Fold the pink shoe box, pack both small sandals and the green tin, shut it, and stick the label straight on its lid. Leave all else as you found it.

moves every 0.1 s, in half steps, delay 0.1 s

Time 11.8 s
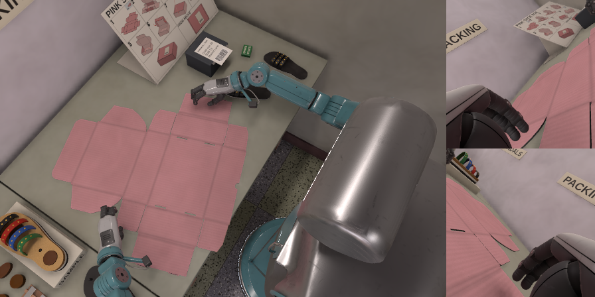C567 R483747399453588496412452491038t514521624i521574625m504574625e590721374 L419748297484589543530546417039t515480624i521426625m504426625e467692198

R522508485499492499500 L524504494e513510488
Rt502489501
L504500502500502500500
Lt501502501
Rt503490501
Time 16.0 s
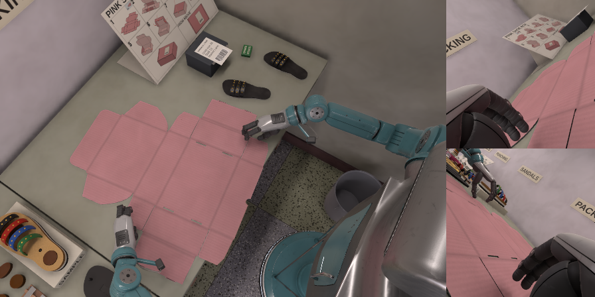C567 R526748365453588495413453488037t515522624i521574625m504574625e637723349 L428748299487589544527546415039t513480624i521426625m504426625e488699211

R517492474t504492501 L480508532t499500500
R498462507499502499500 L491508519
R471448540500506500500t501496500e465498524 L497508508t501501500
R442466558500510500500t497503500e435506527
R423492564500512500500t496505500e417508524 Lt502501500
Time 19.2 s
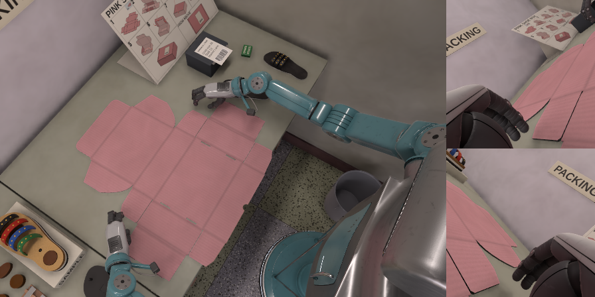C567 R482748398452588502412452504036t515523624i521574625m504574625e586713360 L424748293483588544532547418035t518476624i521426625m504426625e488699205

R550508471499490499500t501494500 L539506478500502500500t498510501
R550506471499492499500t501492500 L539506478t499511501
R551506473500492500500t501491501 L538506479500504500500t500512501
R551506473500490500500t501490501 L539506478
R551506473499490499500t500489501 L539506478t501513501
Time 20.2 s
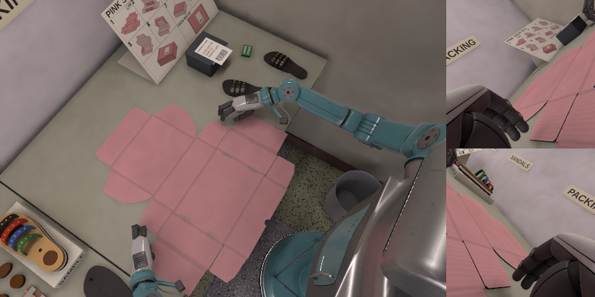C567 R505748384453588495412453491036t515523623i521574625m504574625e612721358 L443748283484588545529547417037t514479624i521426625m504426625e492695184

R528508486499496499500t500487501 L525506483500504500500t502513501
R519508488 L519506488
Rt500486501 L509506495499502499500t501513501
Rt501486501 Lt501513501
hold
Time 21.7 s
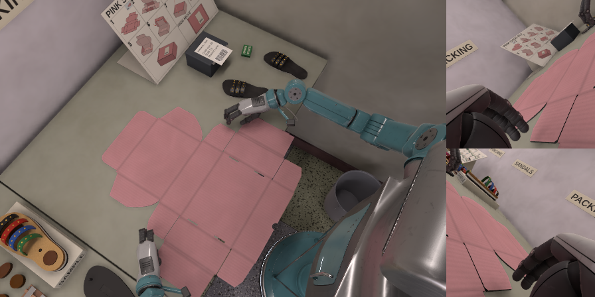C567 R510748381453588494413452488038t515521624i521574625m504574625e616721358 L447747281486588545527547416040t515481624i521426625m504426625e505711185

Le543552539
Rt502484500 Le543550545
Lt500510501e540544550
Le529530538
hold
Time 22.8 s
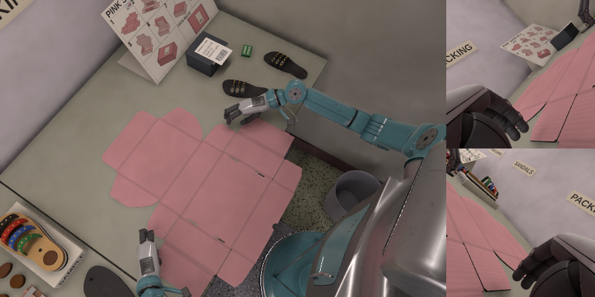C567 R510747381453588494413453488041t515519625i521574625m504575625e616721358 L447748281485588545527547416039t515481624i521426625m504426625e515722196

R489470443502496485500t502467494i500517500m500516500e487500501 L473466500514522501500t500504500
R501492412504496480500t500484497i500517500m500517500e497512484 L488478492518526502500t500494500
R511506396504496478500t498498500i500516499m500518500e498516474 L496486487521526502500t500491500
R511508396504496478500t498505502i500512499m500513500 L496486487521526502500
R509510394504496478500t499505502 L496488490521528502500
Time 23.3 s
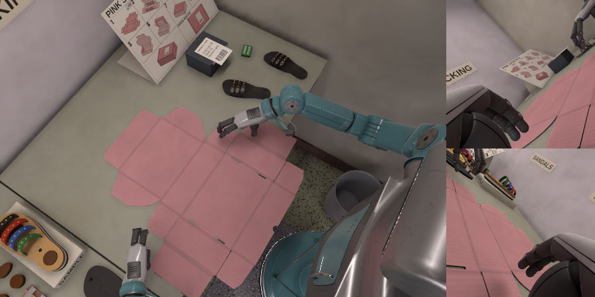C567 R509743362469595495406469483096t516483621i521602625m504602626e614723355 L443741280496581559508559420042t515483625i521426625m504426625e506718201

R509510394503496476500 L498490491518526502500
R511510396503494476500 L497494494513516502500
R511510396504494478500
R511510396504496478500
R509512403502496479500 L500500500
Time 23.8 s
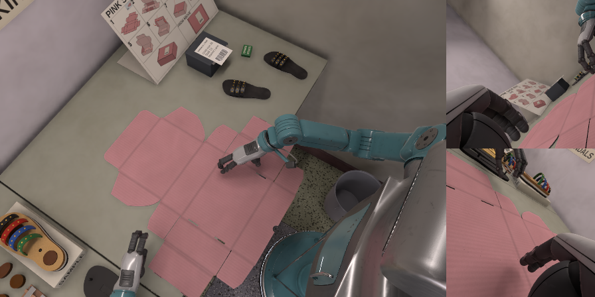C567 R513746337488599498403488479096t516487623i521604625m504606626e608726349 L443739279505573568495568427039t515481625i521426625m504426625e502715205

R506522435504496486500
R503532470502498493500
R502538493
R501536499500500500500m500501500
R506536500504498504500t499501500
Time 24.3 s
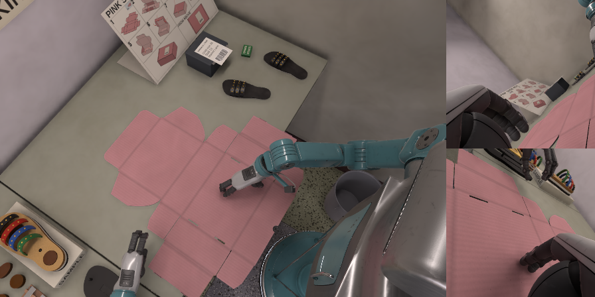C567 R514751323496600500403496477096t516486622i521604625m504604625e605728342 L443738279504573568495568427039t515481625i521426625m504426625e502715205

R507532499510498508500t500503501
R511532501512500513500m501504500
R511530501512500519500t500506502m501505500
R510530502512498522500t501506502
R507530502512498522500t501506502m501505501
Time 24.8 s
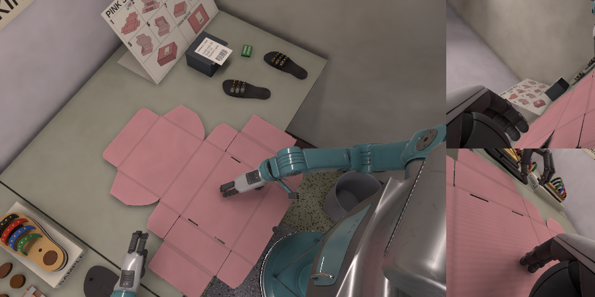C567 R514751322486599508403488477096t514485622i521604625m503605625e609730340 L443739279504573568495568427039t515481625i521426625m504426625e502715205

R508530503512498519500t502507502
R506530503512498519500m502504501
R503530506506498513500t503507502
Rt503508503
Rm501501500
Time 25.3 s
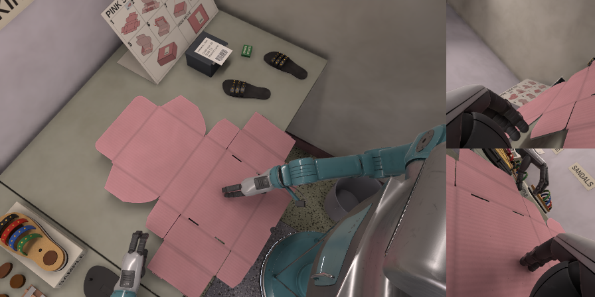C567 R515750321471594518406476475096t514486622i521604625m504608626e618731337 L443738279504573568495568427039t515481625i521426625m504426625e502715205

Rt503508503
Rm501500500
Rt504509503
Rm501499500 L497502503
L496504504
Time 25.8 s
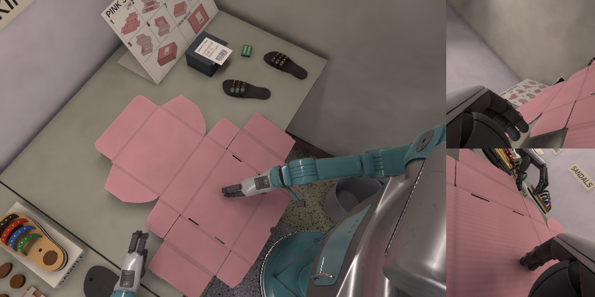C567 R515750321471594518406476475096t514486622i521604625m504609625e618731337 L443738279504573568495568427039t515481625i521426625m504426625e502715205

Rt505509503m501498500
Rm500498501
Rt505510503i500502499m500497501
Ri500503499
Rm500496502 L501510516499502499500
Rt505511504i500504499 L508524541499504499500
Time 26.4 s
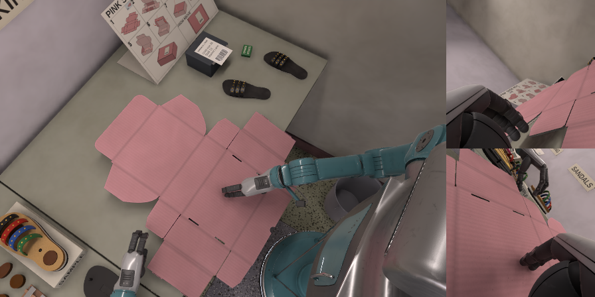C567 R515750322471594518406476475096t514486622i521604625m504609624e618731337 L443739279504573568495568427039t515481625i521426625m504426625e502715206

R498530507499498501500i500501500m500495502 L513526561500504500500
Rt506512504 L514516566
L512506564
Rm501495501 L515502564
R498532507496500498500t506512504m501494501 L512502552
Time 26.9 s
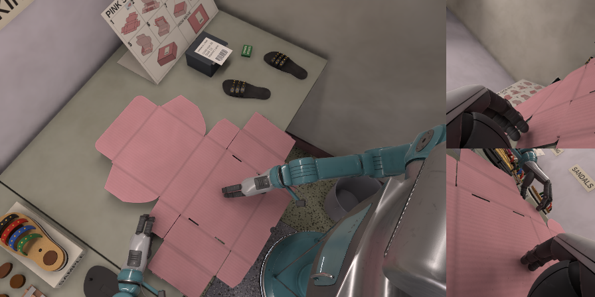C567 R515750321471594518406476475096t515486622i521606624m504608625e618731337 L447743294506573568494568427039t515481625i521426625m504426625e502716216

R497534508491500490500t506513504 L506500530
R495536510487498482500 L502498517i500501500
R495538510485498481500m501493501 L501498513t501493499i500504499m500502499
R497540508485500481500e484500503 L501498513t502488498i500507499m500503499
R498542507485500481500t506514504m501493501e486500499 L501498510t501498500i500499500m500499500
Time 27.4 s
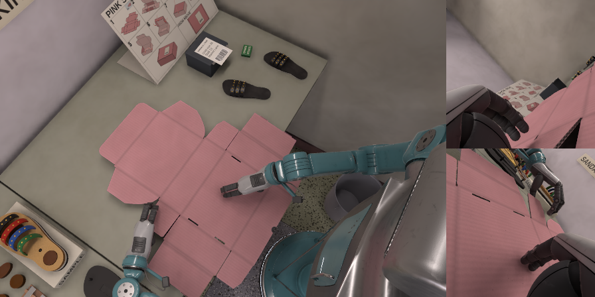C567 R514750322483598511404486476096t515486622i521606624m504608625e610730340 L448742300506573568494568427038t514481624i521429625m504427625e502716218

R498544507485500481500m501492502 L500498508m500498501
R501546507485500481500t506515504 L500498508
R503546506487500485500t506516504 L505490514t501503500
R504546504492500491500t506517504 L516474529
Rt505518505m499492503 L523468544t501500500
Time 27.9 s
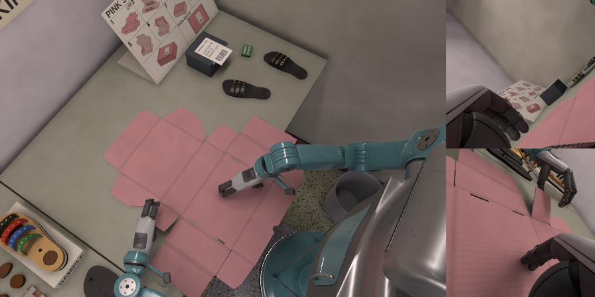C567 R513751322496600500403496477096t516485622i521606624m505607624e604729341 L450739303506573568494568427041t515482624i521427625m504426625e503717219

R507546502t505519505 L529476552t501498500
L531490555
Rt505520505 L533504557t501498500
Rm499492504 L531520555t501498500
Rt504521505 L529532552t501497500e509504519
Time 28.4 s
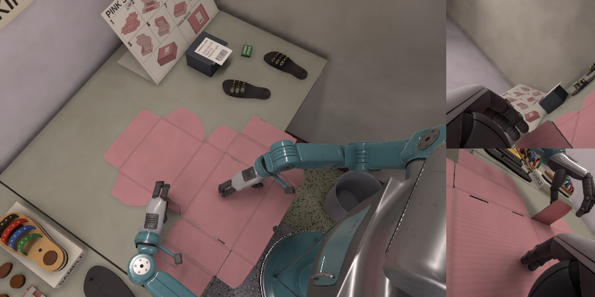C567 R513751322496600500403496477096t516485622i521606624m505607624e604729341 L458735316506573568494568427041t515482624i521427625m504426625e507719225

Rt504521505 L525546545e505502514
Rt504522505 L517556533
Rm499492503 L510548523
Rt504522505 L504526513
Rt504523505 Lt501503501
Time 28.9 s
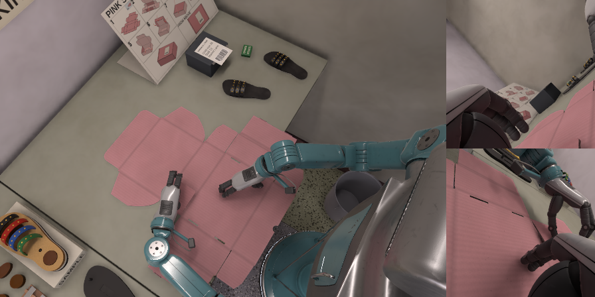C567 R514751322495600500403496477096t516486622i521606624m504607625e604729341 L464744325506573568494568427035t515476624i521427625m504426625e508719229

Rm499491503 Lt501506502
Lt501507502
Rt501513503i500490501m500491500 L515502492t501514502i500495500m500495500
Rt500514502i500485501m500487500 L548484470t501523501i500489500m500490500
Ri500486500 L572476448496500498500t502531499i500484500m500485500
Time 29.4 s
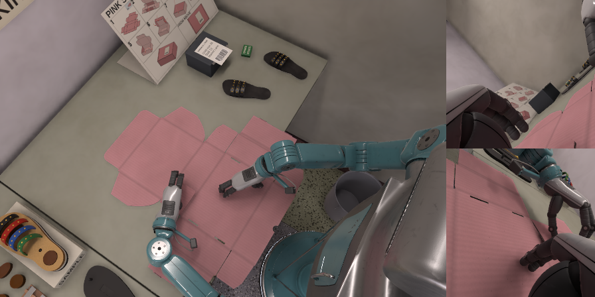C567 R513751322496600500403496477096t515484621i521599625m504606624e604729341 L468743322506574568494568427045t515482625i521422625m504421626e512722224

Rt500519503i500486501m500485502 L582478439493498498500t502534496i500483500m500483500
R508524506t500521503i500483501m500484502 L573490450487494498500t502532493i500483500m500482500
R508486509499500496500 L555504469476492497500t500515497i500487500m500483500
R504464529496496504500t500517501i500485500m500486501 L539510481468488497500t499500500
R500460562491492519500t500512500i500489500m500488500 L535510485465486497500t498493503i500495499
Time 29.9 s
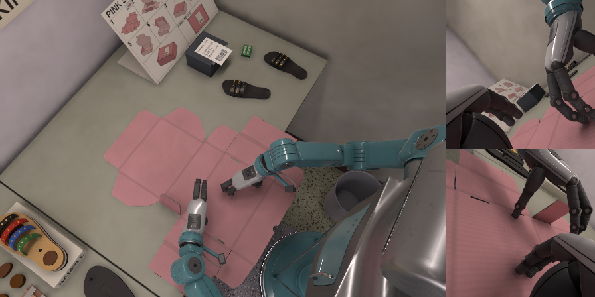C567 R514749323498600499403498476071t515502624i521583625m504592625e603729342 L484741311503582557498557418096t517520620i521398625m504397626e519727207

R501476588489490529500t500513500i500495500m500488500 L538510485465486497500i500497499
R501490599487488531500t500509500i500495500m500488500 L536512486462486497500
R498492599487488531500m500494500 L533514486462486497500t500498501
R498492599487488531500t500504500m500495500e537480534 L533514486463486498500
R500492598490488531500m500496500 L533512486465486497500
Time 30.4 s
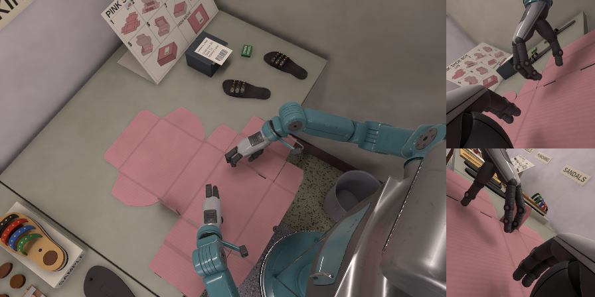C567 R513743349472595486411469468045t515516624i521574625m504577625e616723356 L494745305499597524512524404096t515512623i521395624m504394626e521728208

R500492598490490531500t500504500m500497500 L533512486465486497500
R498492599489490532500t501513498i500491499m500496499 L527520489470488497500
R498494599487488531500t500501500i500500501m500499500 L517532492480494499500
R497494598487488531500t500499500i500502500 L507538496489498499500
R497494595489488532500 L501540499
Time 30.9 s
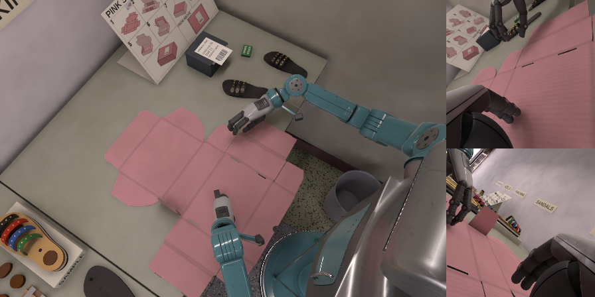C567 R512740374449581472427442465036t515522624i521572625m504573625e613719362 L500751302499600503521503402096t515512623i521395624m504394625e523728213

R496496573492490524500i500502500m500501500 L503536497501500504500m500499500
R497500538497496511500 L503534494504500510500
L503532492508500515500m500497500
L505530490510500517500
L505530490513502520500t502495502m500496500
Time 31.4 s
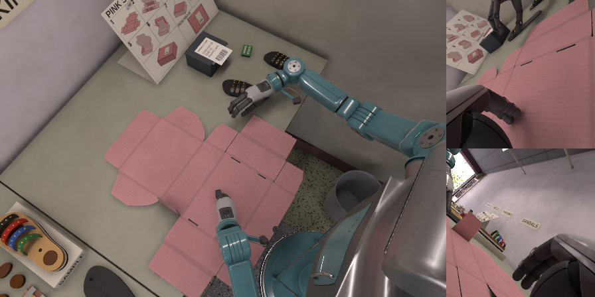C567 R512739384441574467436432464039t515520624i521574625m504574625e606716364 L500751303490599507521509403096t514515622i521395624m504395625e525729211

L503530492515502519500
L500530492515502519500t503495502m500496500
L500530492515502519500t504495502
L499530493512502516500t504494502
L496532496508502509500
